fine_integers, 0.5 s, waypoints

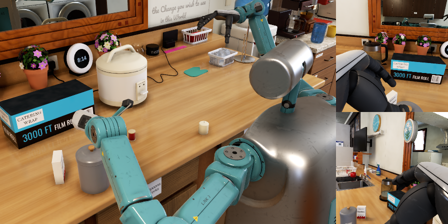R 518 -176 456, -21 75 -62, 71 55 43, 96, tips 15 -12 123, 21 106 124, 4 106 125. L 427 420 314, 48 -57 -67, -85 -48 -19, 24, tips 15 -19 124, 16 -72 125, 6 -44 74. Camera -321 828 827, 64 -59 -49, -67 -74 2
51776,-17566,45616,-8591,-22876,-9491,9600,1501,-1203,12307,2122,10565,12425,404,10633,12532,42654,41954,31397,22411,-14387,11330,2387,1520,-1889,12425,1565,-7201,12516,619,-4352,7392

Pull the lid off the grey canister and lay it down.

51790,-18081,45914,-8603,-22888,-9466,9600,1500,-1198,12308,2123,10560,12426,403,10630,12534,50526,41688,22400,19320,-15117,9822,2216,1528,-2115,12400,1469,-7265,12519,618,-4353,7520
